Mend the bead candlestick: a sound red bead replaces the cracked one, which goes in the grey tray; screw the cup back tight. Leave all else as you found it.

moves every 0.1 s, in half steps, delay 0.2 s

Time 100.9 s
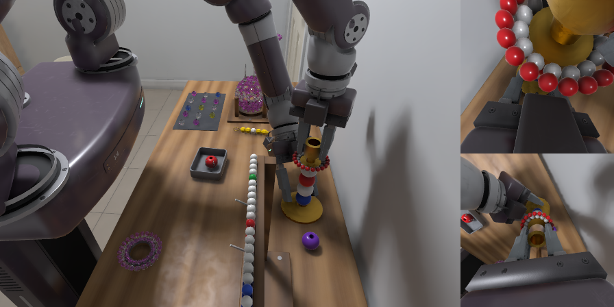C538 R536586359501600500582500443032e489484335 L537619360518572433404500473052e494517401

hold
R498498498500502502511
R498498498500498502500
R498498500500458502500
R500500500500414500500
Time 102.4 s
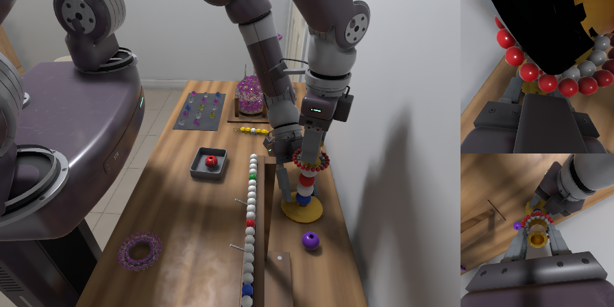C538 R536586359500600500526500597043e489485336 L537619360518572433404500473052e494517401

R500498498500386500500
R498498500500384500500
R498500500502384500500
R498500500502386500500
R500500500500386500500
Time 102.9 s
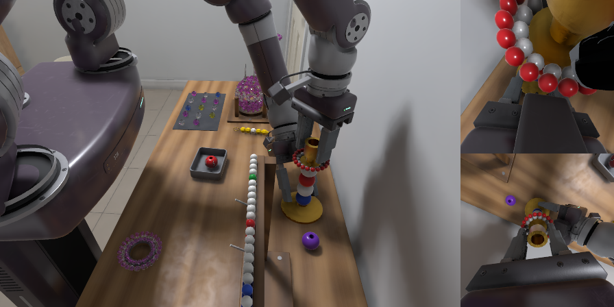C538 R536586359500600500430500571043e489485336 L537619360518572433404500473052e494517401

R500498500500386498500
R500498500500386498500
R498498498500386500500
R498500500500384500500
R500500500502392500479
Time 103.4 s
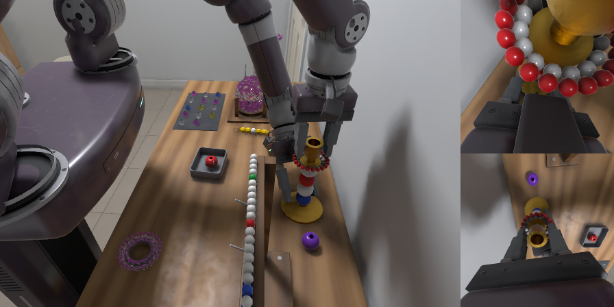C538 R536585359500600500403500477043e489485336 L537619360518572433404500473052e494517401

R500500500502430500500
R500498500500474500500
R498498498500536500500
R498498498500586500500
R498498500498612500500 L496510497
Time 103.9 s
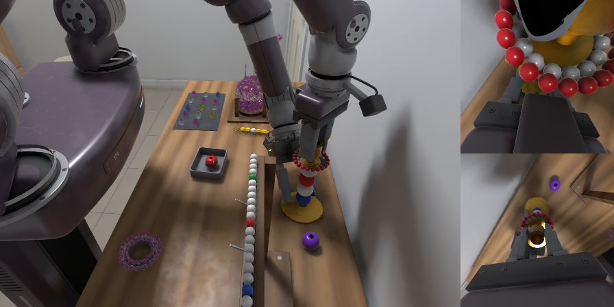C538 R536586359500600500421500439031e489485335 L537619360518572433404500473052e494517401

R498498500498616500500
R498498498498614500500
R498498498498616502500
R498498498498616502500
R498498500498614502500
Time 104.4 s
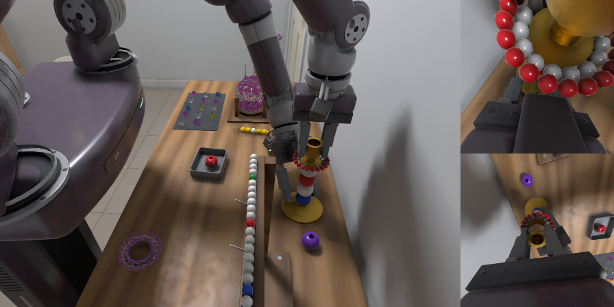C538 R536586359501600500406500535031e488484335 L537619360518572434404500473052e494517400

R498498500500614502500 L496512499
R498498498500616502500
R498498500500614502500
R498498498500614502500
R498498498500616502500
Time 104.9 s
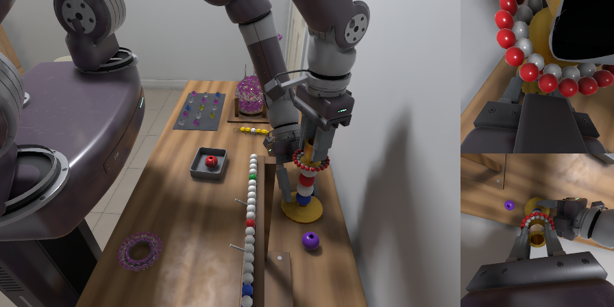C538 R536586359501600500482500598031e489485336 L537619360518572433404500473052e494517401

R498498498500614502500
R498498498500616502500
R498498498500616502500
R498498498500616502500
R498498498500616502500
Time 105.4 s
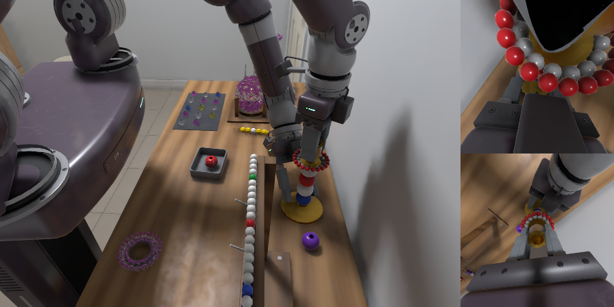C538 R536586359501600500576499566031e489485335 L537619360518572433404500473052e494517401

R498498498500616502500
R498498498500614502500
R498498498500614502500
R498498498500606502500
R498498498500570502500
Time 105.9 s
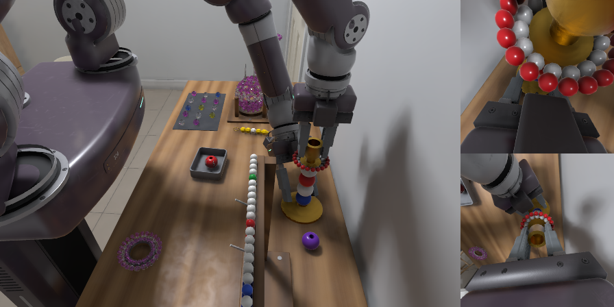C538 R536586359501600500595499469031e489485335 L537619360518572433404500473052e494517401

R498498500500528502500
hold
hold
R498498498500502502512
R498498498500498502500
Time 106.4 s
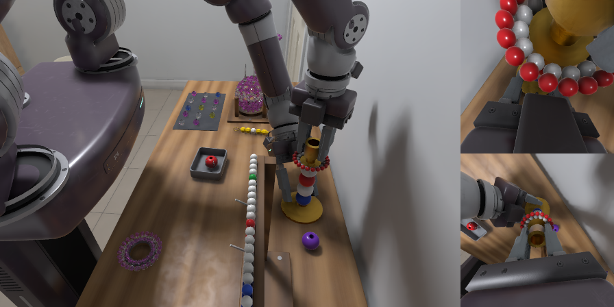C538 R536586359501600500581499441031e488485336 L537619360518572433404500473052e494517401

R498498500500458502500
R498500500500414500500
R500500500500390500500
R500500500502384500500
R500500500502384500500
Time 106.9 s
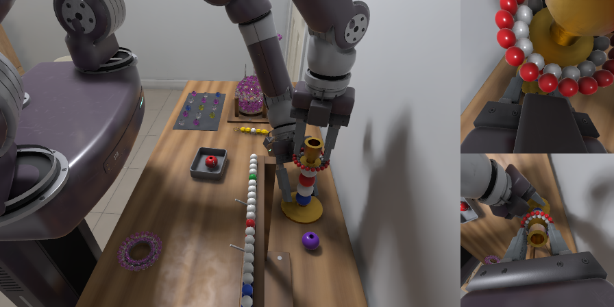C538 R536586359500600500599500486043e489485336 L537619360518572433404500473052e494517401

R498498500500386500500
R498498500500384500500
R500498500500386500500
R500500498502386500500
R500500500502384500500
